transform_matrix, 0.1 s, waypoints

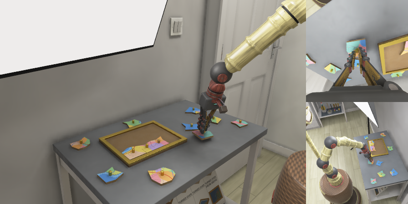R 521 19 53, 24 -18 -95, 60 80 0, 10. Base. Camera 188 941 529, 51 -78 -35, -84 -55 1
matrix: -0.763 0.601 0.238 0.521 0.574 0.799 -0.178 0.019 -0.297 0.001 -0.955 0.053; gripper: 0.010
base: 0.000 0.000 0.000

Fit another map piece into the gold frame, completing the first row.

matrix: -0.918 0.280 0.282 0.541 0.267 0.960 -0.087 0.040 -0.295 -0.004 -0.955 0.076; gripper: 0.007
base: -0.001 0.000 0.000
